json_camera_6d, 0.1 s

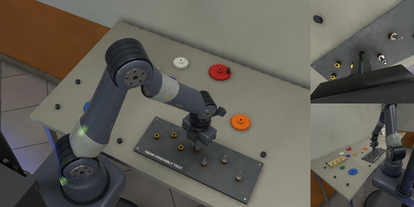R 145 143 1325, 1 62 78, 72 54 -44, 9. Base. Camera 1177, 0 -62 -78
{"arm": {"position": [0.145, 0.143, 1.325], "rotation": [0.695, -0.567, 0.442, 0.719, 0.542, -0.435], "gripper": 0.009}, "base": [0.000, 0.000, 0.000]}

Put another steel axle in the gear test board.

{"arm": {"position": [0.144, 0.144, 1.326], "rotation": [0.696, -0.566, 0.443, 0.718, 0.541, -0.437], "gripper": 0.020}, "base": [0.000, 0.000, 0.000]}
